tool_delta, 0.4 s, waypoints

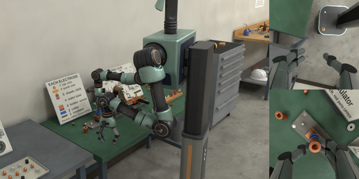R -253 816 1796, -3 100 2, -13 -3 99, 20, tips 0 -19 145, 12 19 146, -12 17 146. L -143 793 1305, 0 100 0, 89 0 -45, 48, tips 0 33 145, 12 -32 146, -12 -32 146. Base. Camera 940, 0 36 93, 100 1 0

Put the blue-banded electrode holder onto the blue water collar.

R504500500497498605485t500519492i500482493m500485494 L500500500500500500499t500500500i500500500m500500500 B500500500
